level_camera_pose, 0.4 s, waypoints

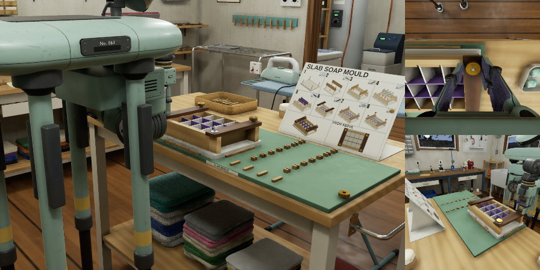R -136 390 1525, 0 100 0, -67 0 74, 37. Base. Camera 1354, 0 31 95, 100 -1 0
R466598631500600500433500574037 B500500500

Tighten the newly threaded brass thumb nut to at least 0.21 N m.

R466597631500600500420500560037
